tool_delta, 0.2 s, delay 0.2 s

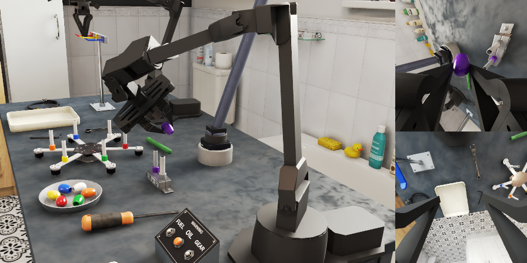R -388 129 1412, 1 100 -3, 37 -3 -93, 66. L -70 293 904, 45 71 54, -71 65 -27, 23. Camera 452, 1 32 95, 100 -3 0

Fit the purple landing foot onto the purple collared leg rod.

R500500500500500500500 L486501502513501554496
